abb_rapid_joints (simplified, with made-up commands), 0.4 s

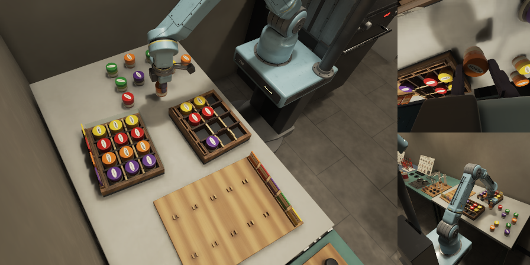R joints -6 40 -10 98 -3 50 -12, 594 -4 107, 1 0 -100, -17 -99 0, 41. Torso joints 530. Base. Camera 914 581 861, -36 -41 -84, -83 55 9
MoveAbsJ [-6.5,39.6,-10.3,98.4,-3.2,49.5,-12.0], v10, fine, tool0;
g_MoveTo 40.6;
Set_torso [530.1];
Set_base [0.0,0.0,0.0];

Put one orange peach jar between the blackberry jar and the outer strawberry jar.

MoveAbsJ [-21.8,39.2,-23.5,99.9,6.8,52.1,28.2], v200, fine, tool0;
g_MoveTo 30.9;
Set_base [0.0,-0.1,0.0];
